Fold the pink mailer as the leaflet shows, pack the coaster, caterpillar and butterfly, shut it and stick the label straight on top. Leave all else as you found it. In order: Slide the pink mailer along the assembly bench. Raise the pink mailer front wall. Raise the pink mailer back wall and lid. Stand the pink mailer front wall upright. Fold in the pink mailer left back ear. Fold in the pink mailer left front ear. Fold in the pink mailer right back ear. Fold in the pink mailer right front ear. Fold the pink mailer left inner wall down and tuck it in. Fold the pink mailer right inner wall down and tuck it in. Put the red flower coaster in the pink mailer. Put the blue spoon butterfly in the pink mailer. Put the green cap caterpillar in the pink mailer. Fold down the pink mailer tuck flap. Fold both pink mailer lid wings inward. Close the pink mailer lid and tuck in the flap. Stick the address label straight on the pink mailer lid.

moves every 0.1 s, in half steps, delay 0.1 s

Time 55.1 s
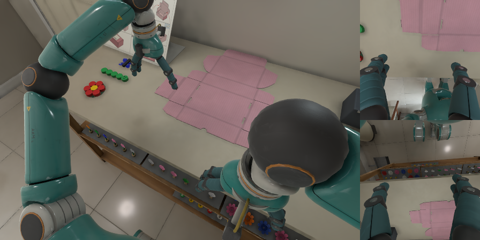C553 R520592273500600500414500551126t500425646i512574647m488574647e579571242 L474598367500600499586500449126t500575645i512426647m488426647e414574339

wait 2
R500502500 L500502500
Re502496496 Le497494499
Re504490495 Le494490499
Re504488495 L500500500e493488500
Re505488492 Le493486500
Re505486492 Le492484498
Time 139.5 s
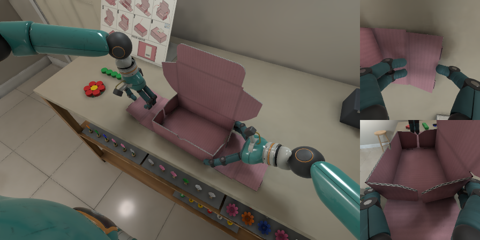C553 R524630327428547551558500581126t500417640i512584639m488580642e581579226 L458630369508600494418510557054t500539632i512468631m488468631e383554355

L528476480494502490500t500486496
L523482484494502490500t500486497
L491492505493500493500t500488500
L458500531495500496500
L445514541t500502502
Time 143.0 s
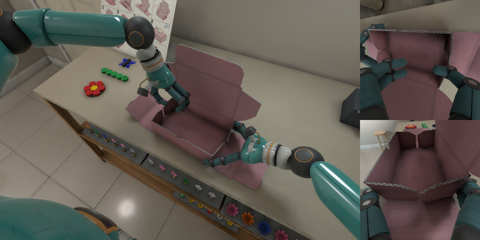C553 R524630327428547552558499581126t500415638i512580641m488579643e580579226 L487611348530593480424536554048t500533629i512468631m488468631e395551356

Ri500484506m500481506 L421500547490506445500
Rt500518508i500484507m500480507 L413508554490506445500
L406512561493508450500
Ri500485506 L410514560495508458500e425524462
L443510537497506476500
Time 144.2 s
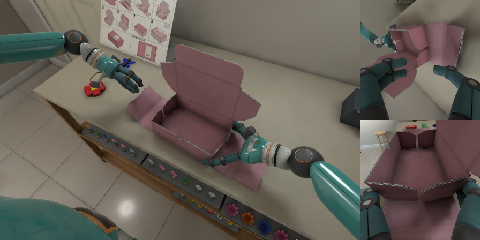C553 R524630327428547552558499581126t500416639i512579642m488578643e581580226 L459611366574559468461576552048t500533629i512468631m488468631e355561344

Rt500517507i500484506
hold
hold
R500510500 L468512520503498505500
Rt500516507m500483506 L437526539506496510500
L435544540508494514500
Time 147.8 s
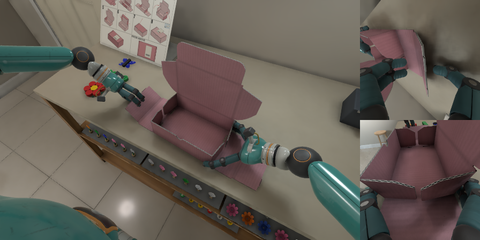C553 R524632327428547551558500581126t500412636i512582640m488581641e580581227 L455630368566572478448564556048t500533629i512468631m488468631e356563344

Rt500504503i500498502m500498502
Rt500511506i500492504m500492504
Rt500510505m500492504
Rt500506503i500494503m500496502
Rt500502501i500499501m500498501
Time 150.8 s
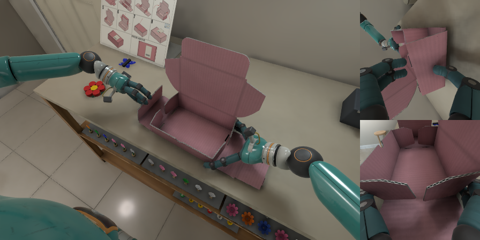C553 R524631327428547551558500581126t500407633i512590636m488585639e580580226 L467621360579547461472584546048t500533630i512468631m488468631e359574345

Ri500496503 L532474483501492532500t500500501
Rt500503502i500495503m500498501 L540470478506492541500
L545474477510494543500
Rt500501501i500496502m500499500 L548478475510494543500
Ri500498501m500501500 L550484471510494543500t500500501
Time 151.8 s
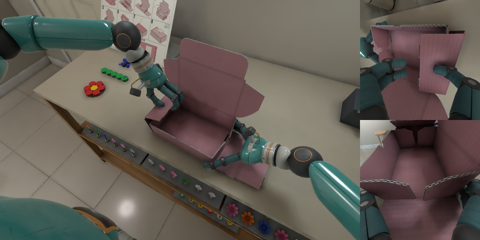C553 R524631327428547551558500581126t500406633i512589637m488585639e580580227 L487613348537590476425544550048t500533631i512468631m488468631e391554356

L514504492504500507500
Rm500501500 L486488508499500498500
Ri500497501 L459476525496500486500t500500501
Rt500503502i500495502m500498501 L440476537495502465500
Rt500503503 L429486541496504451500e364514474
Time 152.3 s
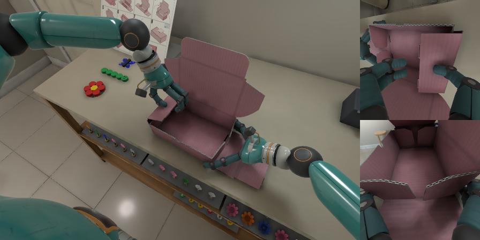C553 R524631327428547551558500581126t500406632i512589637m488587639e580580227 L485611349537590478426543551048t500533631i512468631m488468631e385554355

Rt500504503i500496502m500496501 L418498546495506447500t500500501
Rt500504503m500498501 L414506551495508449500
Rt500503502 L407514555493508455500t500500499
Rt500501500i500498501 L417512551494506464500t500500498
Rt500499500i500499501m500501500 L452508529497504480500
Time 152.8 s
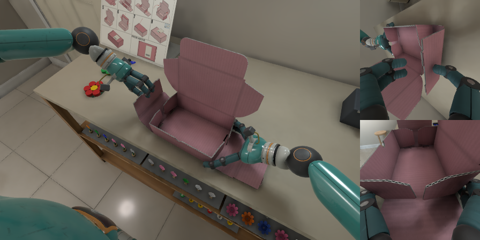C553 R524631327428547551558500582126t500409634i512587638m488583640e580580227 L463611362571564471455573551048t500533631i512468631m488468631e355560344

Rt500499499m500502499 L488502507
Lt500500499
Ri500499501
hold
L490506504
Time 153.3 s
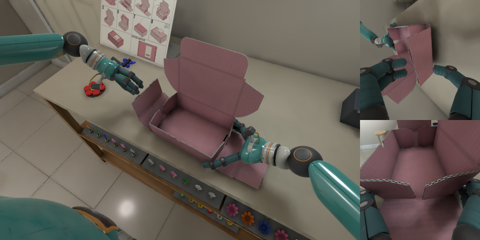C553 R524631327428547551558500581126t500407633i512588638m488585639e580580227 L460611365574560470460576551048t500533630i512468631m488468631e355561343

Rt500501501m500499501 L467518516
L459534521e485502491
L477554509499498498500e496514498
L507558493498500497500
Rt500500501m500501499 L532536480497502492500
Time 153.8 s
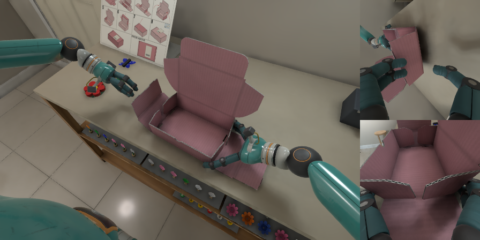C553 R524631327428547551558500582126t500407633i512588638m488585640e580580227 L453619367575559470460576550048t500533629i512468631m488468631e353562342

Rt500499500 L547514469494504490500
L557494463493504488500
L561486458493504488500e525518513
L562480459494502490500e525512513
Ri500499500 L557480463498500497500e528502515
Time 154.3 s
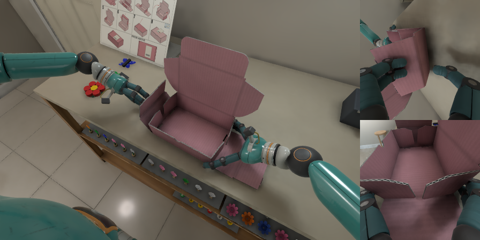C553 R524631327428547551558500582126t500406633i512588638m488585639e580580227 L468621358579549464470583547048t500533629i512468631m488468631e359571346

L548488468507496512500
L537494477512494519500
L519496488i500499500
Ri500500501m500501500
hold
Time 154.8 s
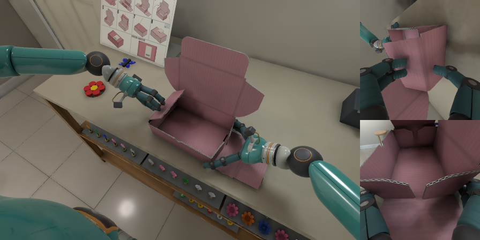C553 R524631327428547551558500582126t500406633i512588637m488585639e580580227 L477619352576557468462578549047t500533629i512468631m488468631e364566349

hold
hold
L512508493513494520500
R500498500t500505503i500496502m500496502 L523514488526488538500
Rt500510506i500491504m500491504 L526516489531486547500
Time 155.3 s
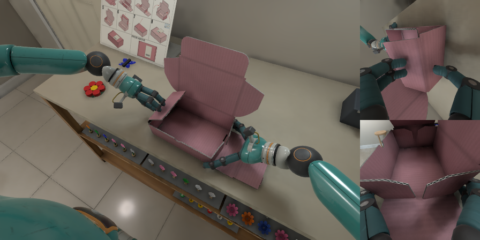C553 R524631328428547551558500582126t500406633i512589638m488587639e580580227 L478620351573562471457574551048t500533629i512468631m488468631e366563349

Rt500516509i500486507m500486506 L519522493531484547500
Rt500518509i500484507m500486506 L512524497530484545500i500501500e580456519
Ri500488505 L508522502526486538500i500501500e577468514
Ri500492504m500488505 L504514502516492523500e549486507
Rt500507504i500495503m500489505 L502506503
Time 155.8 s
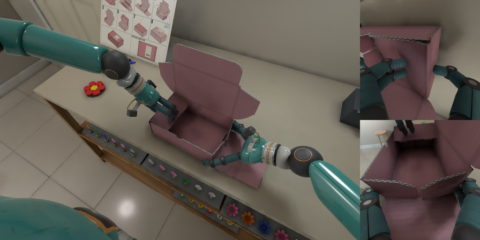C553 R524631327428547551558500582126t500415638i512580642m488579643e580580227 L482626350544590500428535559048t500533629i512468630m488468631e385550355

Rt500505503i500496502m500490504 Li500501501
Rt500503502i500497502m500493503
Rt500501500i500499500m500496502
Rt500499499i500502499m500497501
R499498498t500498499i500502499m500498501
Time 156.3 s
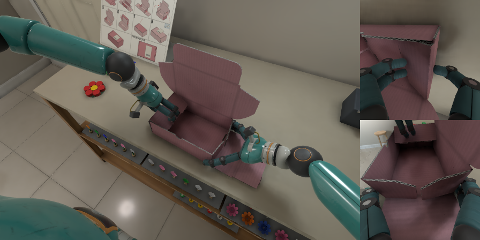C553 R524631328428547551558500581126t500414638i512581642m488579643e580580227 L482626350540591502426531559048t500533629i512468630m488468631e388549355

R498498497t500498499i500503499m500499500
Rt500499500i500499501
Ri500497501
R500498500i500496502
Rm500500501
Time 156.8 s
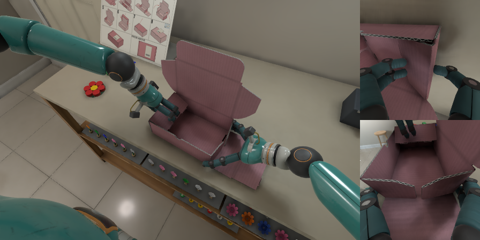C553 R524631327428547551558500581126t500411636i512583641m488580642e580580226 L482626350540591502426531559048t500533629i512468631m488468631e388549355

Ri500499501m500501500 L500504500503498501500t500500501m500504500
R500500500 L496510500510498505500
Rm500501499 L492516503516498507500m500505500
Rt500501500i500499500 L493518504516496507500i500499500m500505500
Rt500500499 L495518503515496505500i500499500m500505500
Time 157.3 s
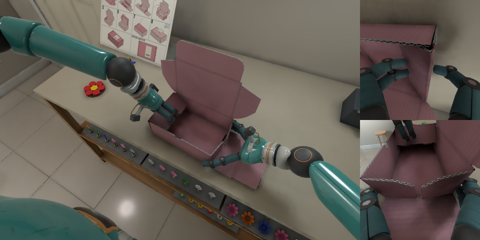C553 R524631327428547551558500581126t500411636i512584641m488581642e580580226 L481628351537592510424524560046t500533630i512468631m488472631e389549355

L496516505514496503500i500501500m500505500
Rt500500501i500498501 L496514505513498502500t500499500m500502500
Rt500505503i500496502m500497502 L495510503512498500500t500497499i500504499m500502499
Rt500510506i500492504m500492504 L494508506514496501500t500496499m500502499
Rt500512506i500491504m500491504 L494508506514496501500t500497498
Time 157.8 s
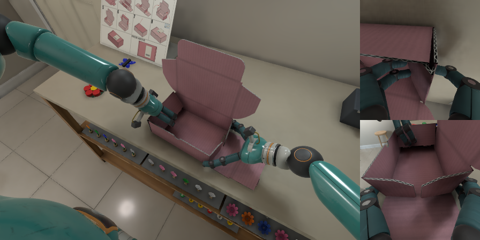C553 R524631327428547551558500582126t500411637i512582641m488581642e580580226 L479632352535591523422515560042t500532630i512470630m488476631e391551356

Rt500506504i500494503m500496502 L496508505511496503500t500497499i500504500m500504499
Rt500503502i500499501m500498501 L495506503508496505500
Rt500501501i500501500m500499500 L495504503506496506500t500498500
Rt500501500m500499500 L496504505504496507500t500497500i500503500m500504500
Rt500499500i500501500m500501500 L498502504503496505500t500497499i500503499m500505499
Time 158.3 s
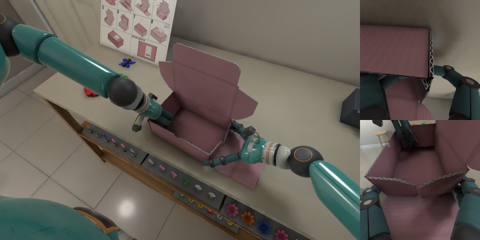C553 R524630327428547551558500582126t500413638i512581643m488579643e580580226 L478633353531590532419507558036t500528629i512473630m488478630e394552356

Rt500499499i500501499 L499500503503498505500t500496499i500504499m500505499
Rt500501500i500499500 L498500501501500502500t500496499i500504499m500506499
Rt500501501i500504497m500506496 L498500501498502497500t500496499i500504499m500505499
Rt500502501i500498501m500499500 L500498500496504493500t500496499i500504500m500506499
L500496500495504491500t500495499i500504499m500506498
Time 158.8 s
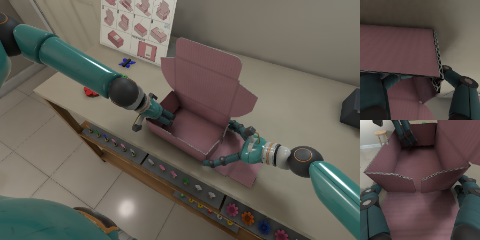C553 R524631327428547551558500582126t500413638i512583641m488582642e580580226 L478633354531590532419507559027t500524628i512478629m488482630e394552356

Rt500499500i500503498m500504497 L502496499496504493500t500494498i500504499m500507498
Rt500499500i500505497 Lt500492498i500505499m500507498
Ri500506497 Lt500492497i500505499m500508497
Ri500503498 L499500498t500492497i500505499m500509497
Ri500501500 Lt500491497i500506498m500510496
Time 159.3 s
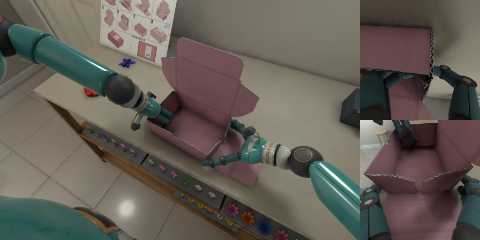C553 R524631327428547551558500582126t500412638i512587639m488586639e580580226 L478633354534589529421511560022t500521628i512480630m488484631e392552356

Ri500499500 Li500507498
Lt500490496i500507498m500511495
Lt500490495i500508497m500512494
Lt500489495i500508497m500512494
hold
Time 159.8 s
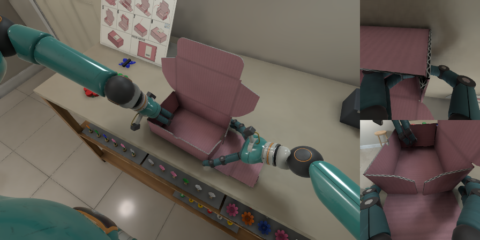C553 R524631327428547551558500582126t500412638i512586639m488586639e580580226 L478633354534589529421511560019t500520629i512482630m488486631e391552356

Lt500488494i500509496m500513493
hold
Lt500487494i500510496m500514492
hold
Lt500487493i500510495m500515491
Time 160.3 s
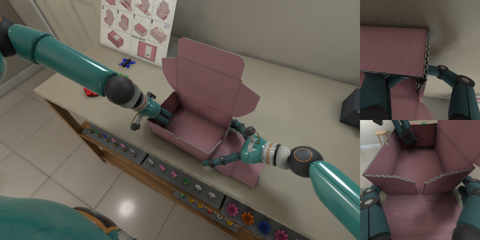C553 R524631327428547551558500581126t500412638i512586639m488586639e580580226 L478633354534589530420510560015t500517628i512484630m488487631e392552356

hold
hold
hold
hold
Ri500500501 L500502500502500503500
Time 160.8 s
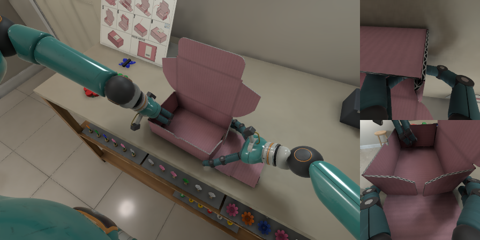C553 R524631327428547551558500581126t500412638i512586639m488586639e580580226 L478633354534589530421510560014t500517628i512485630m488487631e392552356

L500504500504500507500t500487494i500510495m500516491
L500506500505500509500
Ri500499500 L498506501505500509500e523494500
L500508500505500509500
L500508500505500509500
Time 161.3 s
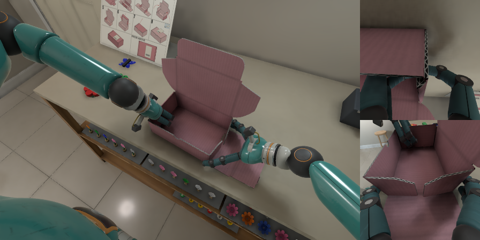C553 R524630327428547551558500581126t500412638i512587639m488586639e580580226 L477633354528590534420503560010t500515628i512487630m488489631e395552356

L500508500
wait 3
Ri500499501
hold
hold
Rt500492493i500508494m500509494
Rt500490491i500513491m500512493
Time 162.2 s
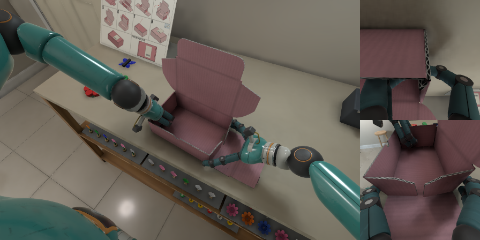C553 R524631327428547551558500582126t500412638i512587639m488586639e580580226 L477634354526590535420499560009t500515628i512488629m488490630e398551356

Rm500511493
Ri500506496
Rt500498498 Lt500488494m500514491
hold
R514492492
R535478476
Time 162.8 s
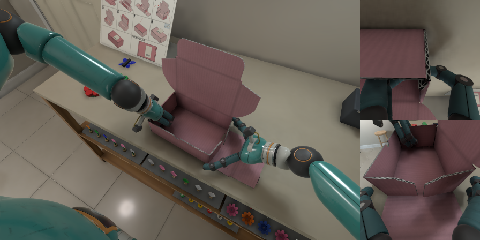C553 R524631327428547551558500582126t500402629i512598631m488598632e580580226 L477634354526590535420499560009t500515628i512488629m488490630e398551356

R549464458
R554454443
R543460452
R519480477
hold
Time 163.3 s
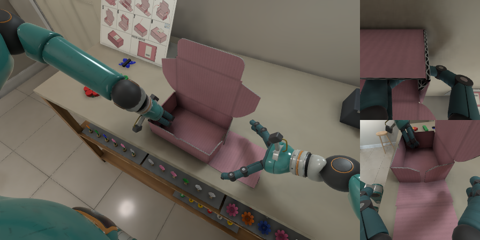C553 R536621316428547551558500581126t500402629i512598631m488598632e582572214 L477634354526590535420499560009t500515627i512488629m488490630e398551356

R501500502
hold
Rt500501501i500499501m500499501
Rt500506506i500493505m500494505
Rt500514512i500485511m500485511
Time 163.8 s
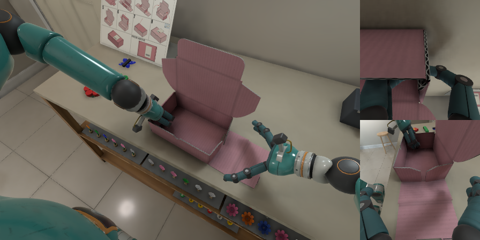C553 R536621316428547551558500581126t500402629i512598632m488597632e582571213 L477634354526590535420499560008t500515627i512488629m488490630e398551356

Rt500521515i500479513m500479513
Rt500518512i500482511m500481511
hold
Ri500494503 Lt500489495i500507497m500515490
hold
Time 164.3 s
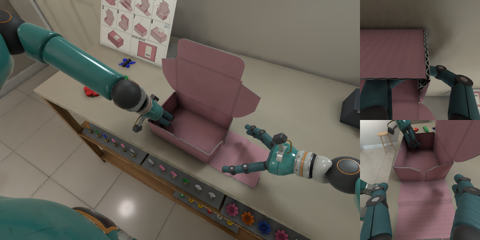C553 R536621316428547551558500581126t500424645i512576646m488575646e582571213 L477634354526590535420499560008t500515627i512488629m488490630e398551356

hold
R483478511512494493500t500509500i500491500m500491500
R465456519524488485500t500512500i500488500m500488500
R458446524526488481500i500488500m500489500
R460448522526488481500t500508499i500489499m500489499
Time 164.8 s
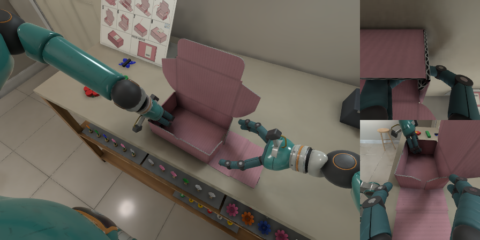C553 R531615318429546553553487584113t500434646i512565647m488564647e582570214 L477634354526590535420499560008t500515627i512489629m488491630e398551356

R461450524527486483500t500507500i500489500m500489500
R461454524527486483500t500506500i500488500m500489500
R463462528527488483500t500506500i500488500m500488500
R465470527527488483500t500507500i500488497m500488497
R466476528526486481500t500507500i500488492m500488493
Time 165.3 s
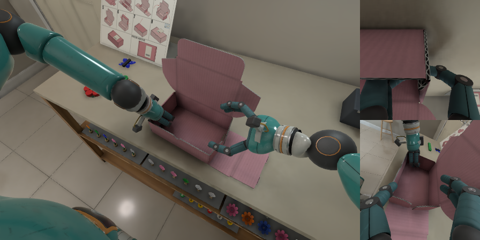C553 R520601326430544556537455581084t500445646i512546646m488546646e582569221 L477634354526590535420499560008t500515627i512489629m488491630e398551356

R467480530526486481500t500508500i500487486m500487487
R468486532527488483500t500509498i500490487m500490487
R471492532529488482500t500509494i500496493m500497493
R471492532528486480500t500510491i500498496m500498495
R471494532526486481500t500510488e494506536
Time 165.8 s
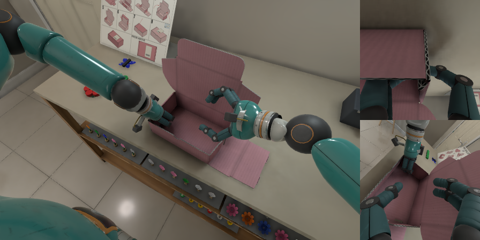C553 R512598333430542558519432571058t500457643i512532632m488533633e581572228 L477634354526590535420499560008t500515627i512489629m488491630e398551356

R471494532527488483500t500505493
R471496532527488483500t500503495
R472494534527488483500t500502496
R470496535524488483500t500503498m500499500
R467496537523488484500t500503501i500497499m500496499
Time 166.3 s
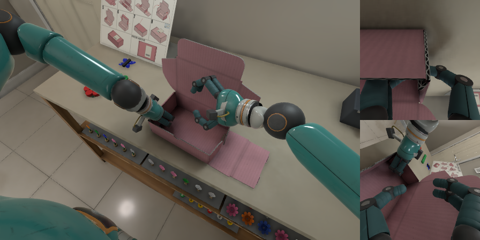C553 R503596342430538560499415552048t500466631i512531630m488532630e579575238 L477634354526590535420499560008t500515627i512489629m488491630e398552356

R466498540521490485500t500501499i500501500m500501500
R464500541520492487500t500500498i500501500m500501500
R462502542519492488500
R460504546515494491500e473506552
R458504550512494493500e470502554
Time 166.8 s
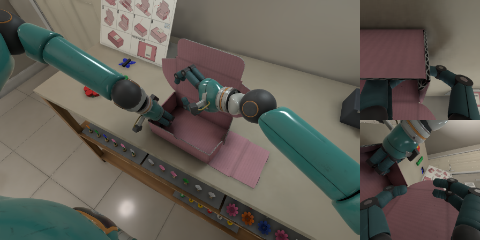C553 R492596355429536561482407533047t500467630i512532630m488531630e572580254 L477634354525590535420499560008t500515627i512489629m488491630e398552356

R456506551510496494500
R456508551510496494500 Lt500489496i500506497m500515489
R457508552509496495500
R461510550507498496500
R466516540505498497500
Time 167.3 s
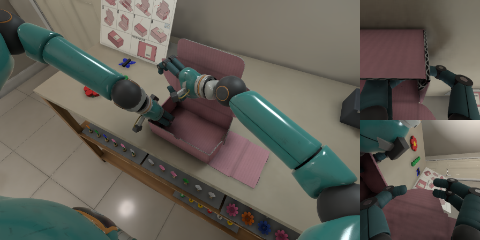C553 R481597367428534561476406525047t500467630i512532630m488531630e563582266 L477634354525590535420499560008t500514628i512489629m488491630e398551356

R476522529503500498500
R484530519502500496500
R491532512
R496520505
R501506502
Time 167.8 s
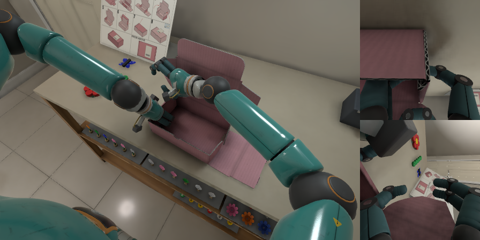C553 R475604373429535561474406523047t500467630i512532630m488531630e556586272 L477634354525590535420499560008t500514628i512489629m488491630e398551356

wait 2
R499510503 Lt500493498i500503498m500513490
R499518503 Lt500495499i500501499m500511491
R498518501 Lt500497500i500500501m500510492
R500520500 Lt500498501i500499501m500509494
R500524500e499510498 Lm500508495
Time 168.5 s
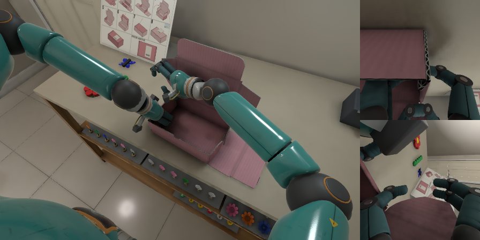C553 R475606373429535561474406522045t500469629i512532630m488531630e555588272 L477634354525590535420499560008t500515628i512489629m488491630e398551356

R500526500t500496501e498512497 Lt500498501i500499500m500507495
R498530501t500494501e495518496 Lt500498500i500501499m500506496
R498532501t500492502 Li500500499m500504497
R500536500t500490502 Lm500503498
R500540500t500488502
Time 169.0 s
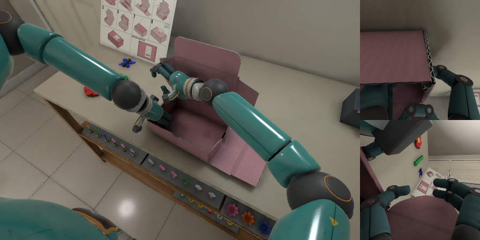C553 R475607374429535561473407523040t500474628i512532630m488531630e555587273 L477634354525590535420499560008t500516629i512488629m488494628e398552356

R500542500t500487503 Lm500501499
R500544500t500485503
R500546500t500483503 Lm500501500
Rt500482503
Rt500481503
